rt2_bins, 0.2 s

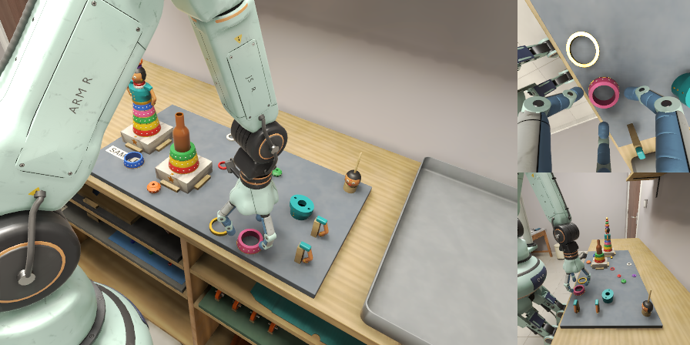R 332 -118 69, 1 0 -100, 59 -81 0, 68, tips 0 -42 146, 36 21 146, -36 21 146. Base. Camera -107 -354 678, 66 35 -67, 52 -85 7

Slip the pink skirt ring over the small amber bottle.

0 129 128 116 128 128 128 132 128 128 128 128 128 128 128 128 128 128 128 128
